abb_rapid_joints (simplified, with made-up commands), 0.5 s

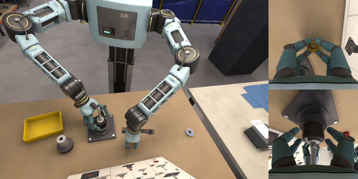R joints 87 29 -118 95 -87 28 75, 483 0 926, 14 53 -84, -97 26 0, 70, tips 19 -43 131, 19 43 131, -19 43 131, -19 -43 131. L joints 83 26 -114 69 -86 62 49, 541 167 885, -1 -1 -100, 100 9 -1, 6, tips 19 11 129, 19 -11 129, -19 -12 130, -19 13 130. Torso joints 801. Base. Camera 814 144 1544, -69 0 -73, -12 99 11
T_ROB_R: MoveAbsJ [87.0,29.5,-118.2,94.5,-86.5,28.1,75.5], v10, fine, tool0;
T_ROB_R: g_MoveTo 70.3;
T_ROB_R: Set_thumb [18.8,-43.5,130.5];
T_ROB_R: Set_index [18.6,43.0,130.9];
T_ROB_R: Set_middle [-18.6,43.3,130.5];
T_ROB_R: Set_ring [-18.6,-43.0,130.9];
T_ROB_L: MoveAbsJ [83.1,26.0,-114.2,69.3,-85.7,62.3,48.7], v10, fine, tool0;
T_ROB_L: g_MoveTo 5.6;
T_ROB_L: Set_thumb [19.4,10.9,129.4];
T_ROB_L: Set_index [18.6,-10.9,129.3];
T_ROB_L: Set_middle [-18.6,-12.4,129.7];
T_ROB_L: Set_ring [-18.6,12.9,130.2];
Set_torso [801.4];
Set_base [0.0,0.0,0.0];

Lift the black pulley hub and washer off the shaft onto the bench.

T_ROB_R: MoveAbsJ [86.9,29.4,-118.1,94.3,-86.3,28.1,75.2], v10, fine, tool0;
T_ROB_R: g_MoveTo 70.5;
T_ROB_R: Set_thumb [18.8,-43.3,130.5];
T_ROB_R: Set_middle [-18.6,44.0,130.6];
T_ROB_R: Set_ring [-18.6,-42.7,130.9];
T_ROB_L: MoveAbsJ [81.0,24.1,-115.8,66.1,-86.0,59.6,45.3], v50, fine, tool0;
T_ROB_L: g_MoveTo 0.0;
T_ROB_L: Set_thumb [18.6,5.4,127.1];
T_ROB_L: Set_index [18.6,1.9,123.4];
T_ROB_L: Set_middle [-18.6,1.0,123.9];
T_ROB_L: Set_ring [-18.6,-1.3,123.9];
Set_base [0.1,0.0,0.0];
